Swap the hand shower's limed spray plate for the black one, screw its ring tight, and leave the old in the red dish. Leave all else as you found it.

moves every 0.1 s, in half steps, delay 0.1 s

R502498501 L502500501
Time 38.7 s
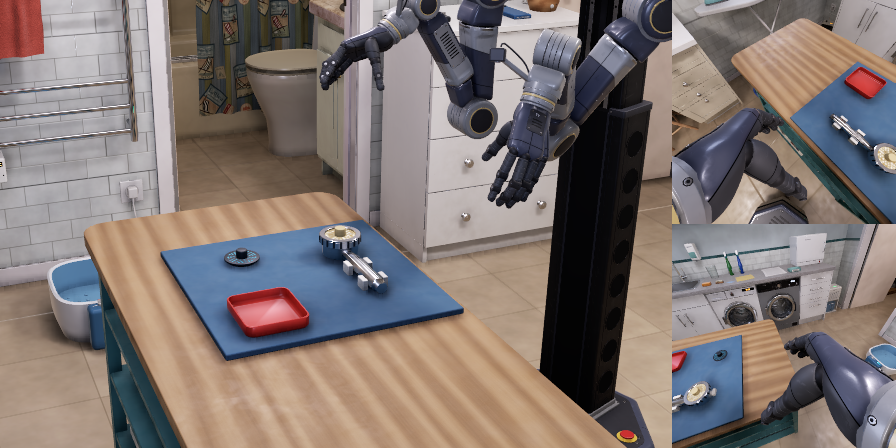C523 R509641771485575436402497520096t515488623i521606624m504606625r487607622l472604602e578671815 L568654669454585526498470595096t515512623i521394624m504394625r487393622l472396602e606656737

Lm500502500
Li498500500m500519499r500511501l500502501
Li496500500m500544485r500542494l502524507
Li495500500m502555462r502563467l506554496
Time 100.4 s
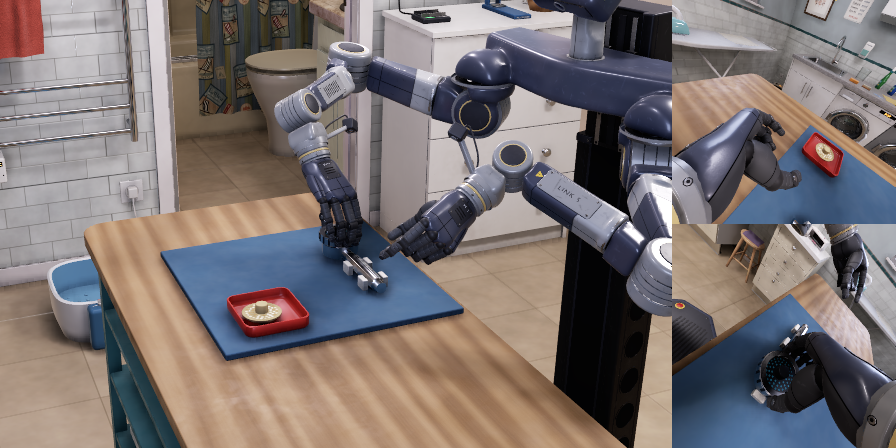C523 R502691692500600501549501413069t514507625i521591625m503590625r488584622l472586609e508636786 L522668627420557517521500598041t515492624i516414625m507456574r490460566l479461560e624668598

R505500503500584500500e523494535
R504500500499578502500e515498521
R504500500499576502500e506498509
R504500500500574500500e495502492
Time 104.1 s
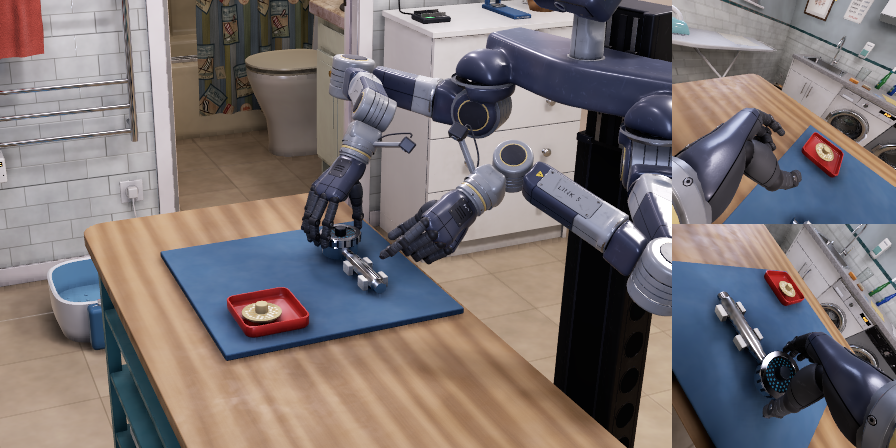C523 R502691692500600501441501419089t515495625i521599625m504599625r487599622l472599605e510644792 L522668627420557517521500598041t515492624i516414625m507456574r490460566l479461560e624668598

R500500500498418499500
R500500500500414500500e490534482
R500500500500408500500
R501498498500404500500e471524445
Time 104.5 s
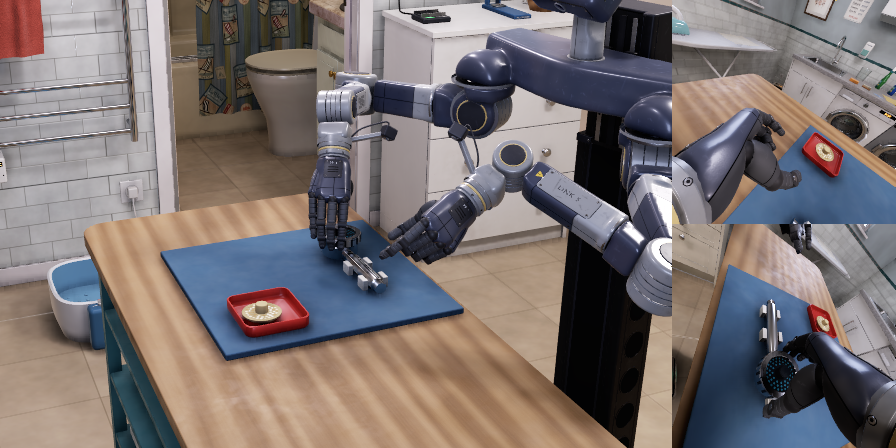C523 R502691692500600501500501400089t515495625i521599625m504599625r487599622l472599605e511653793 L522668627420557517521500598041t515492624i516414625m507456574r490460566l479461560e624668598

R501500498499400502500
R501498498499396502500e463502414
R501498498500394500500
R501500498501396503500
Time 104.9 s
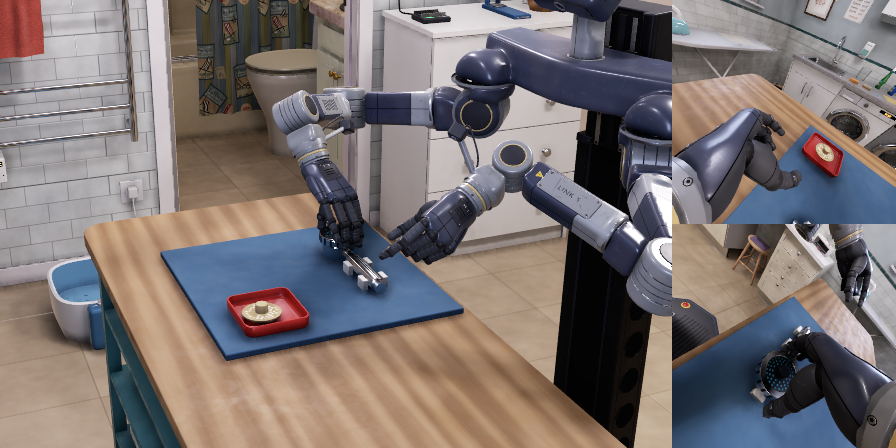C523 R501691692500600500569500427089t515495625i521599625m504599625r487599622l472599605e504657779 L522668627420557517521500598041t515492624i516414625m507456574r490460566l479461560e624668598

R504500498501396503500e478468402
R504498498502396501500e485426409 Le500500500
R503498499502396501500e496402411
R503498499499404502500e506412422
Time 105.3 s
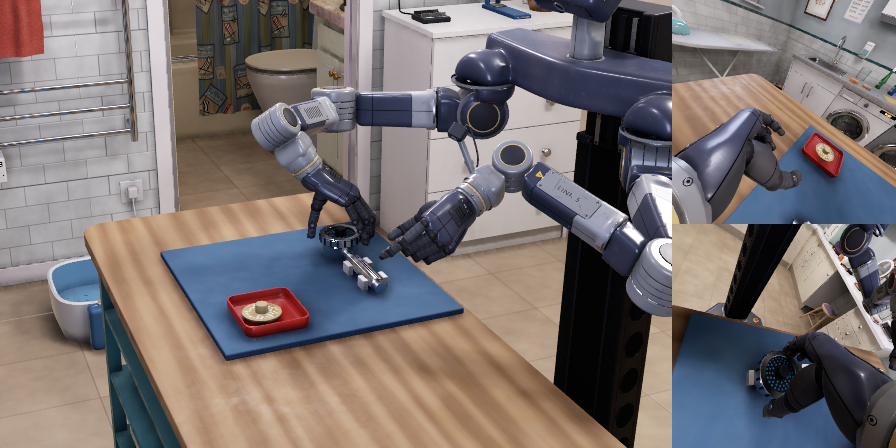C523 R502691691500600500600500498089t515495625i521599625m504599625r487599622l472599605e499649759 L522668627420557517521500598041t515492624i516414625m507456574r490460566l479461560e624668598

R503498499499424502500e511434436
R502498501500450500500e511458460
R501500503500476500500
hold
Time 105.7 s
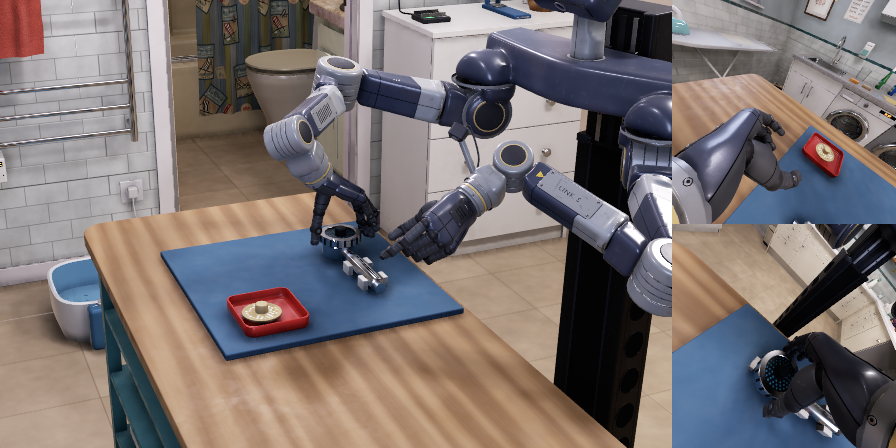C523 R502691691500600500585500553089t515495625i521599625m504599625r487599622l472599605e501634746 L522668627420557517521500598041t515492624i516414625m507456574r490460566l479461560e624668598

hold
hold
Rt500506500i500493500m500493500r500495500l500495502
R502498501500502500500t500511500i500488500m500488500r500489500l501490504
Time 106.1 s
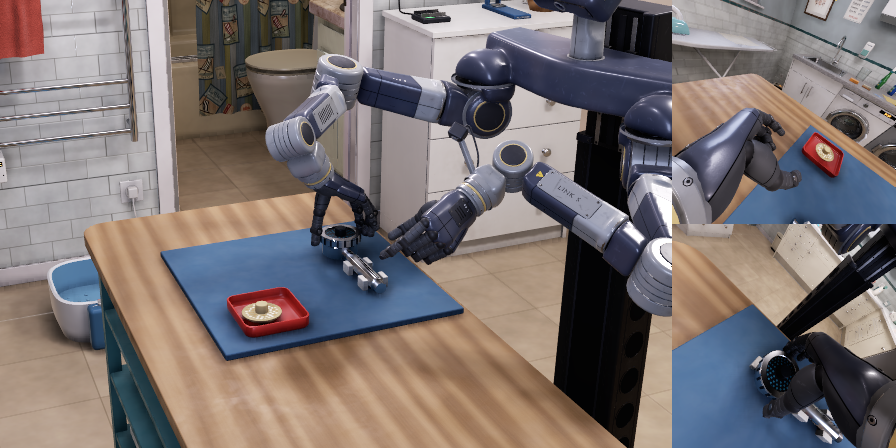C523 R502691691499600500583501555088t515495625i521598625m504598625r487599622l472599605e501633745 L522668627420557517521500598041t515492624i516414625m507456574r490460566l479461560e624668598

Rt500510500i500489500m500488500r500489500
R502500501500504500500t500510500i500502500m500488500r500489500l500490502
R502500501500510500500t501504500i500498500m500499500r500496500l500496501e500498500
R500498500500522500500t501517500i500490500m500497499e501494510
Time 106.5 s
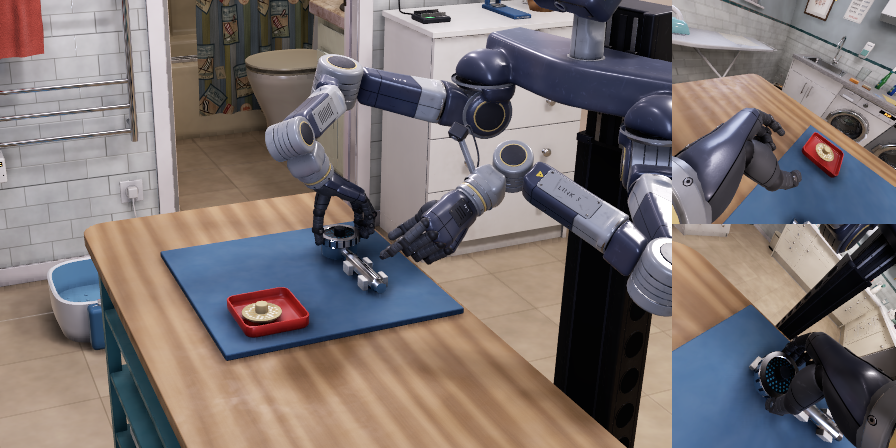C523 R502691691500600500585500553072t515504625i521592626m504588626r488585622l473586609e501633745 L522668627420557517521500598041t515492624i516414625m507456574r490460566l479461560e624668598

R501498503500554500500t501530498i499482500m500493499
R501500503499588502500t502533497i499482500m500490499e497504566
R502500504498602499500t502533495i499480499m500488498r500498500l500499500e503494584
R502498504498604499500l500498500
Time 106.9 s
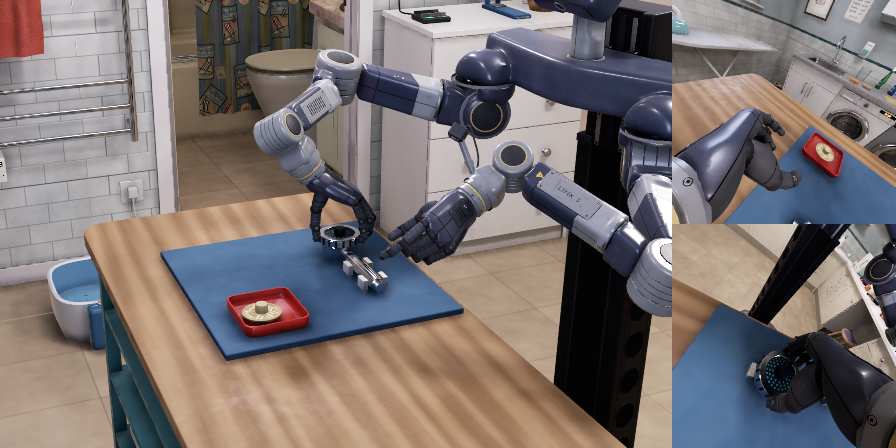C523 R501691691499600500600501507069t514506625i521591625m504589625r488585622l473587610e501633754 L522668627420557517521500598041t515492624i516414625m507456574r490460566l479461560e624668598

R502500504500606500500t503532495e513518602
R504500505500606500500m501488499e518536605
R504498505500606500500e527530601
R504498505500604500500
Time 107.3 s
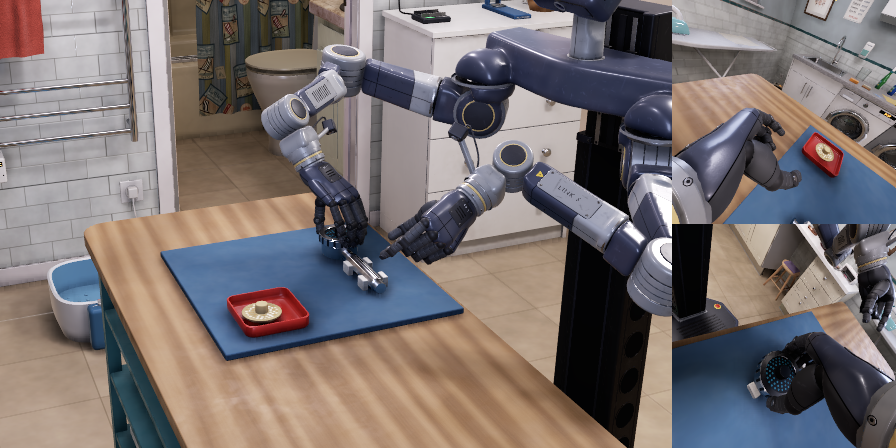C523 R502691692500600501575501433069t514506625i521590625m504589625r488583622l473585610e504635776 L522668627420557517521500598041t515492624i516414625m507456574r490460566l479461560e624668598

R502500504499598502500e537496574
R503500502499590502500e531500557
R503498502499584502500e524502541
R504498500500580500500e516496524
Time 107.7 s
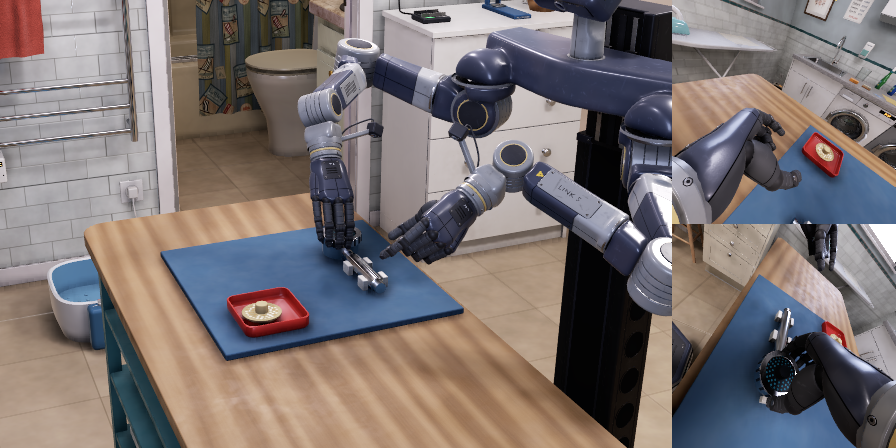C523 R502691692500600501512501401069t514507625i521591625m504589625r488583622l473585610e511636792 L522668627420557517521500598041t515492624i516414625m507456574r490460566l479461560e624668598

R504498500500576500500e506498509
R504498500500576500500e496502495
R504498500500576500500e485508482
R503498499500578500500e471530463
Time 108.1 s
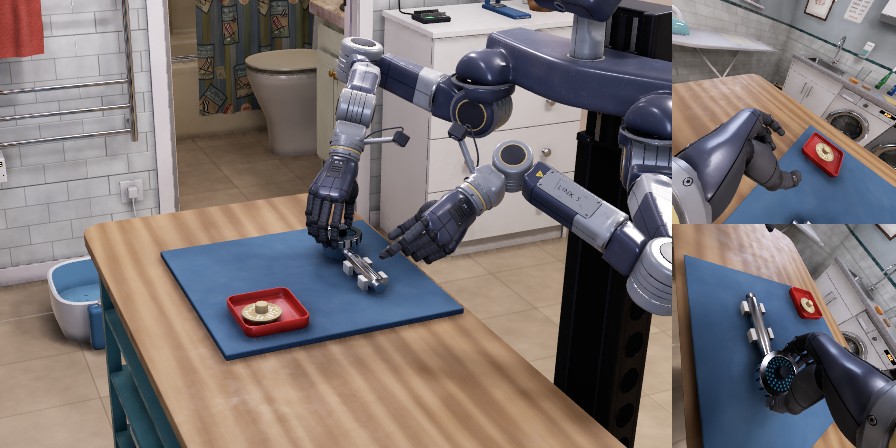C523 R502691693500600501456501410069t514507625i521591625m504589625r488583622l473585610e513635795 L522668627420557517521500598041t515492624i516414625m507456574r490460566l479461560e624668598

R503498499500586500500e460526438
R504498498500594500500
R504498498500600500500e460470389
R502498497502602501500
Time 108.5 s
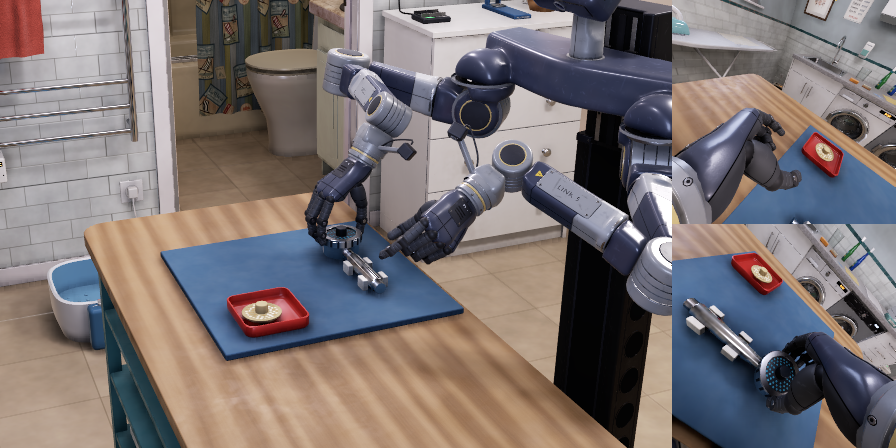C523 R503691693501600500410501456069t514507625i521591625m504589625r488583622l473585610e506638783 L522668627420557517521500598041t515492624i516414625m507456574r490460566l479461560e624668598

R501498498502580501500e479480400
R503498499502552501500e492476436
R503498502503538499500
R503496502503534499500e500478458
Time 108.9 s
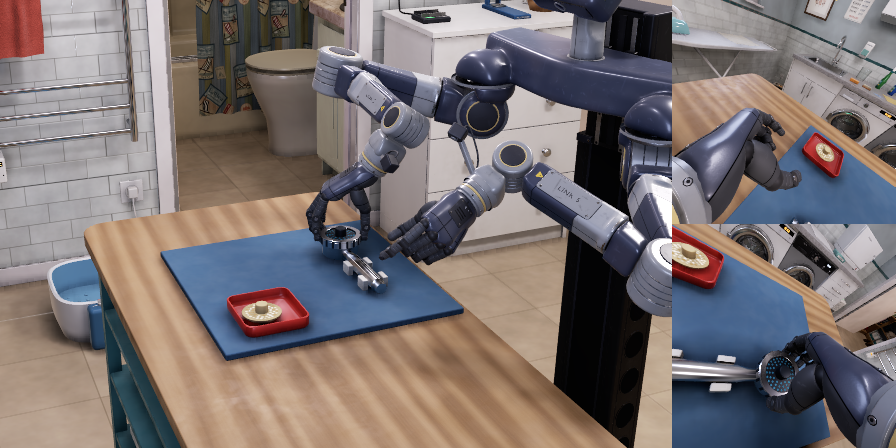C523 R503692692500600500400500507069t514507625i522591625m504589625r488583622l473585610e502633764 L522668627420557517521500598041t515492624i516414625m507456574r490460566l479461560e624668598

R502498501500532500500t504532495
R500498500500532500500e504480467
R502498501500534500500
R502498501500534500500e505484465
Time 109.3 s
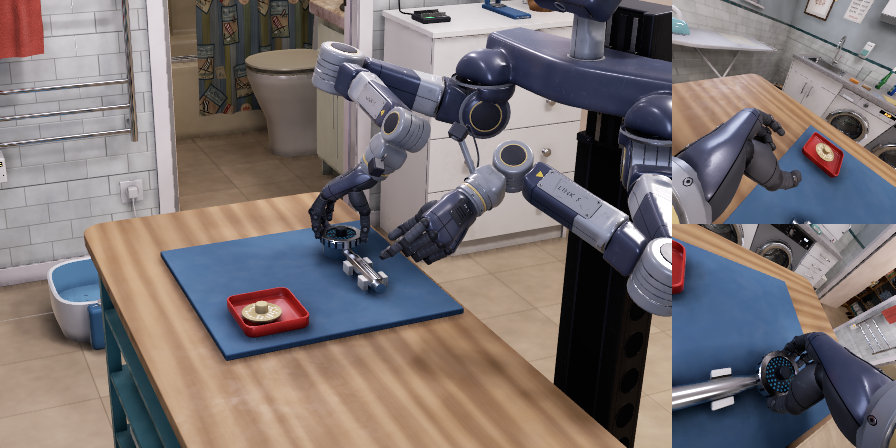C523 R503691692501600500405501531069t513506624i522590625m504589625r488583622l473585610e502629756 L522668627420557517521500598041t515492624i516414625m507456574r490460566l479461560e624668598

R500498500500534500500t508533496i498480499
R500498500500534500500e506484471
R501498503500534500500t512533496i497481499
R502496501502534501500e505486473
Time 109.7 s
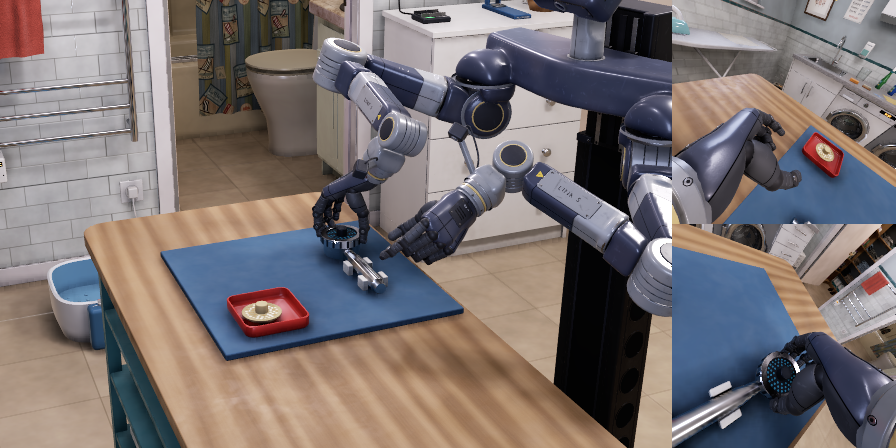C523 R503691692501600499415501553069t508506624i523589625m505590625r488583622l473585610e503626750 L522668627420557517521500598041t515492624i516414625m507456574r490460566l479461560e624668598

R502498501502530501500t516533496m499487498
R502498501498490499500e496510510
R501498503498480499500t520533496m498487498r500495499
hold
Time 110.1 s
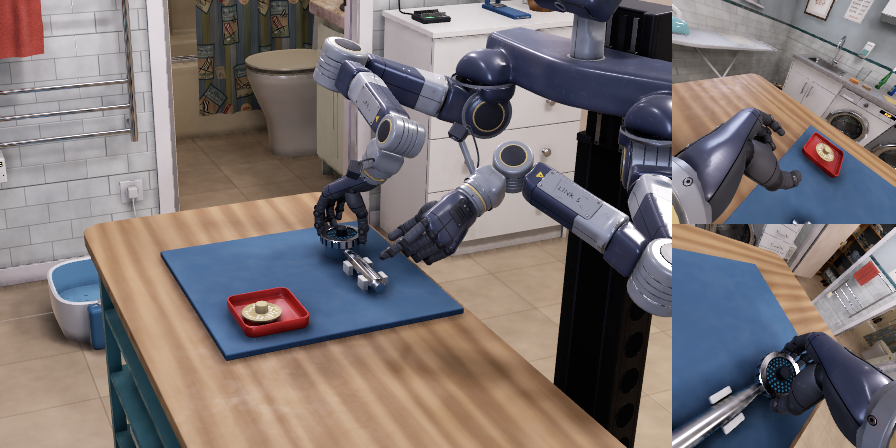C523 R503691692501600499417501556069t511506624i522590625m504589625r487583622l473585610e503625748 L522668627420557517521500598041t515492624i516414625m507456574r490460566l479461560e624668598

Rt515534495i497481499r500499500
Rm500489499r500503500
hold
Rt515534495r500501500e493526496
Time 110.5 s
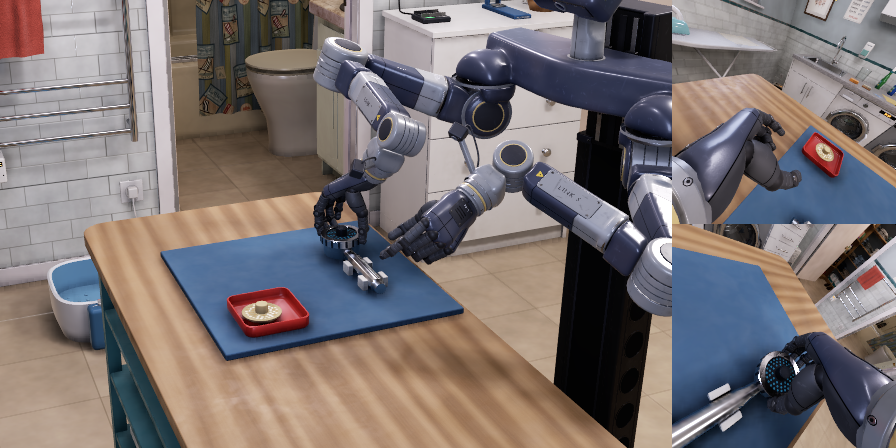C523 R503691692501600500416501555069t512506624i522590625m504589625r487582622l473585610e503626749 L522668627420557517521500598041t515492624i516414625m507456574r490460566l479461560e624668598

Rt516534495r500497500e489542495
Rt512524498i498486500m500492499e490538496
R501500498499502502500t503507500i499496500m500498500r500500499
R501500498499500502500t500499500i500501500m500501500r500503500l500501500e502494497
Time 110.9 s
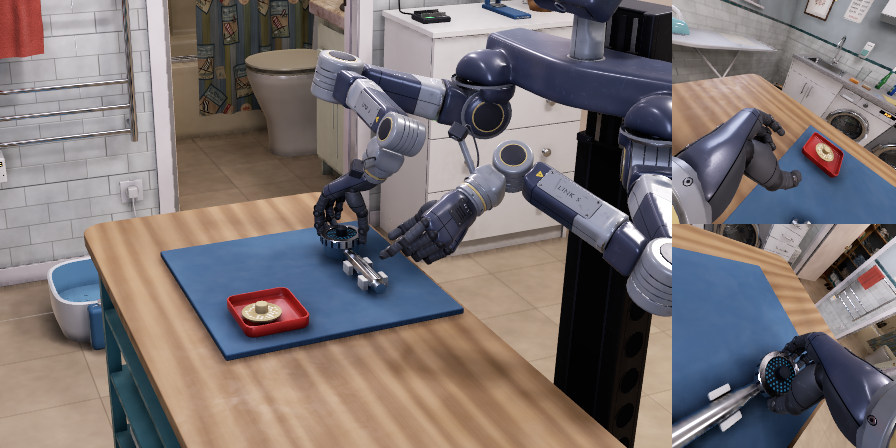C523 R503691692501600499416501555069t512505624i522590625m504589625r487581621l473585610e501632750 L522668627420557517521500598041t515492624i516414625m507456574r490460566l479461560e624668598

R501498498500500500500t500498500i500502500m500502500r500505500l500503500e504482498
R500498500500498500500t501497500i500503500m500503500r500505500l500503500e504480500
R502498501500496500500t501496500i500504500m500505500r500506500l501502500e505480499
R503492502500494500500t503487499i499508500m500512500r500515500l500512495e506482501
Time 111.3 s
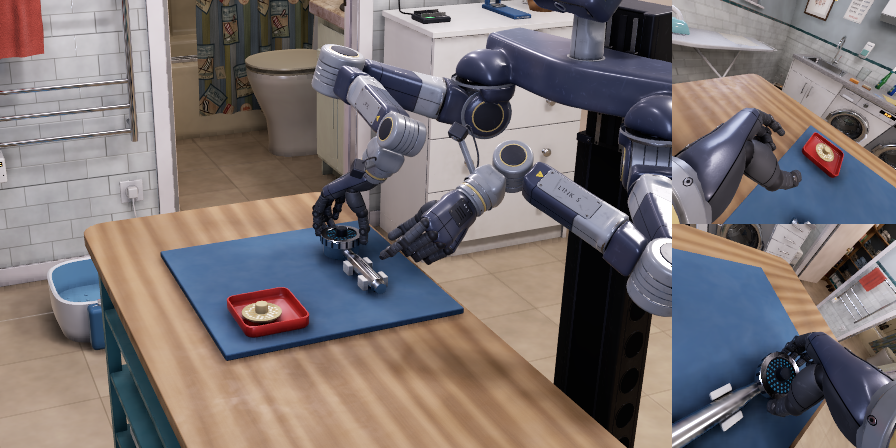C523 R503691692501600499415501553076t512502624i522593625m503592625r487586621l472588609e502629750 L522668627420557517521500598041t515492624i516414625m507456574r490460566l479461560e624668598

R503474502500488500500i499510500l500514494e502494508
R501456505499484502500r500509500l499511495e496510521
R496446518490488508500t501498500r500506500l499506497e494520544
R492448533480494514500e496530561
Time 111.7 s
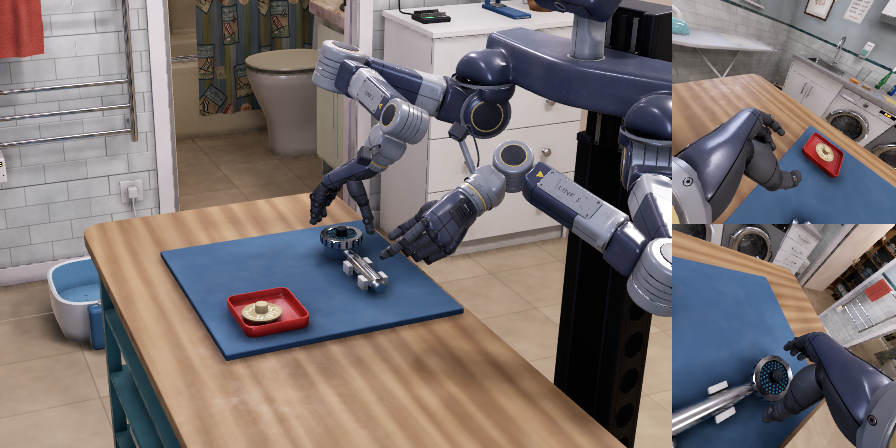C523 R503685692499600498411500545096t514489623i521604625m503603625r487601622l472601604e502628752 L522668627420557517521500598041t515492624i516414625m507456574r490460566l479461560e624668598

R488460542475502518500e498532569
R486472545472510518500e502532569
R485478544472514518500e507528565
R486480546472514518500e514520569
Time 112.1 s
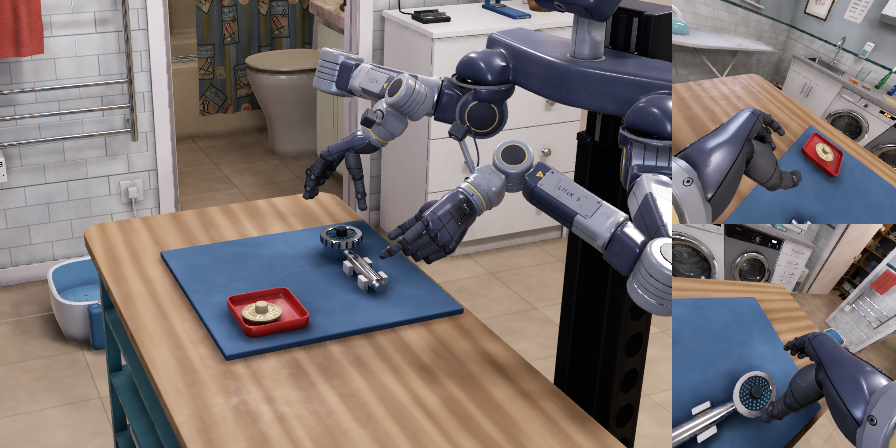C523 R499676700486597479413498548096t515490624i521604625m503603625r487604622l472602603e502634767 L522668627420557517521500598041t515492624i516414625m507456574r490460566l479461560e624668598

R487480544472514518500
R487480544471514517500
R487480544470514519500e532502574
R487482544471512520500e544484578
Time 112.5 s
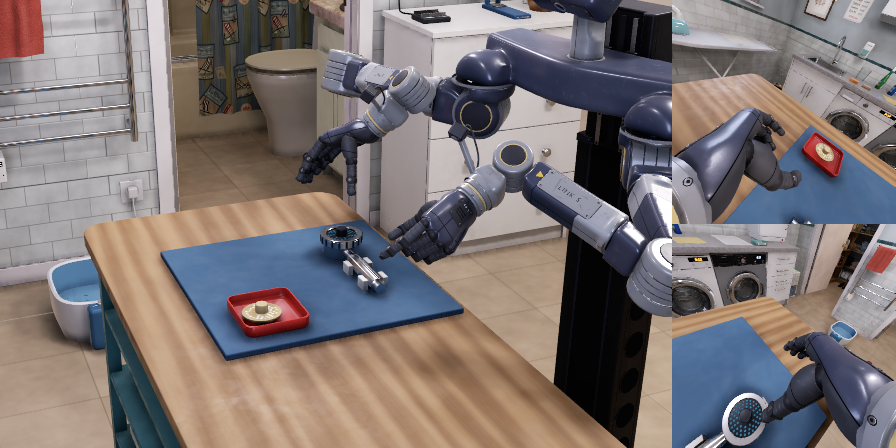C523 R495672709470587461418498558096t515490624i521604625m503603625r487604622l472602603e506639782 L522668627420557517521500598041t515492624i516414625m507456574r490460566l479461560e624668598

R487482544474512519500e547486573
R488482542473512517500e546506566
R490484536476512516500
R492486528480510514500
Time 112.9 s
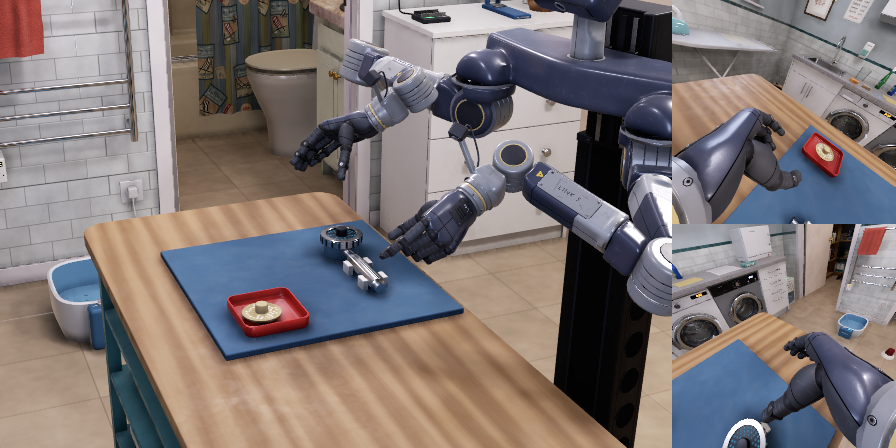C523 R491667718455572448424500565096t515490624i521604625m503603625r487604622l472602603e516637799 L522668627420557517521500598041t515492624i516414625m507456574r490460566l479461560e624668598

R495490520486506508500
R496492514491504506500
R500496507
hold
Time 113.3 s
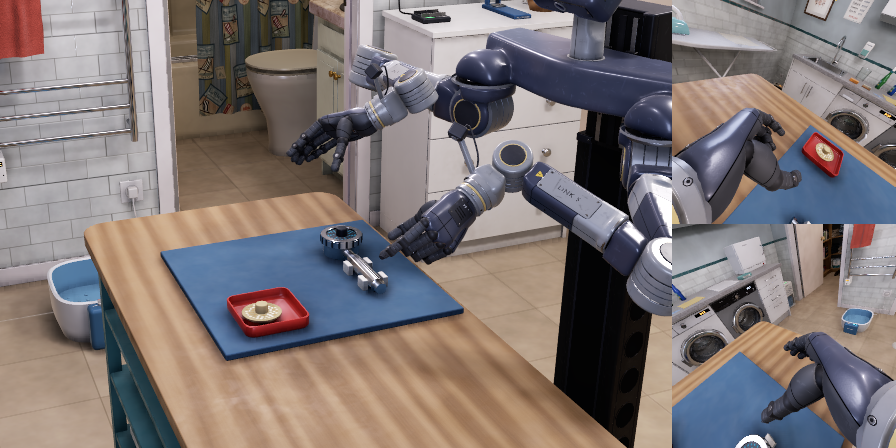C523 R490665722448564444427501569096t515490624i521604625m503603625r487604622l472602603e521642806 L522668627420557517521500598041t515492624i516414625m507456574r490460566l479461560e624668598

hold
hold
hold
hold
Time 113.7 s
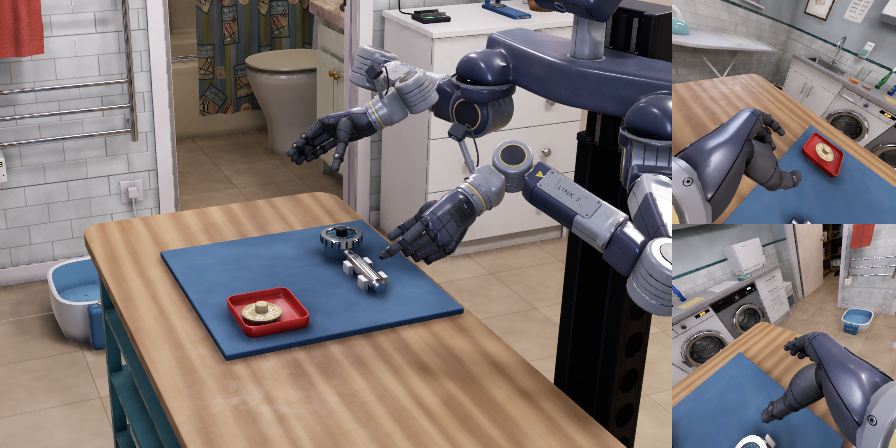C523 R490665722448564444427501569096t515490624i521604625m503603625r487604622l472602603e521642806 L522668627420557517521500598041t515492624i516414625m507456574r490460566l479461560e624668598

hold
hold
hold
hold
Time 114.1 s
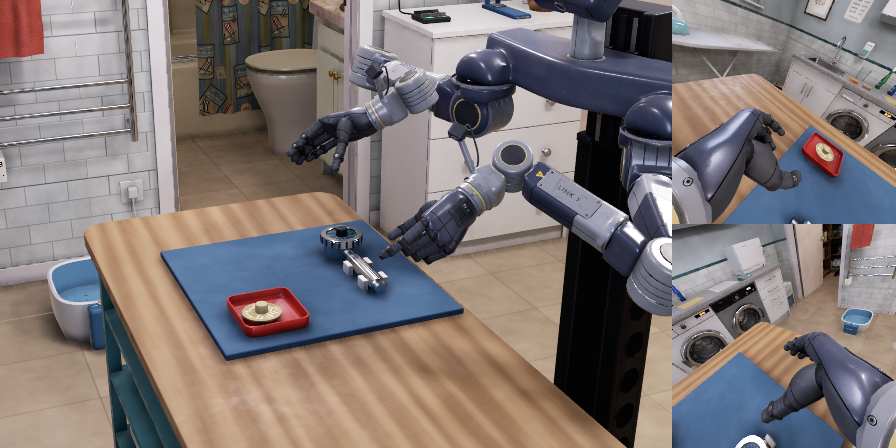C523 R490665722448564444427501569096t515490624i521604625m503603625r487604622l472602603e521642806 L522668627420557517521500598041t515492624i516414625m507456574r490460566l479461560e624668598

done
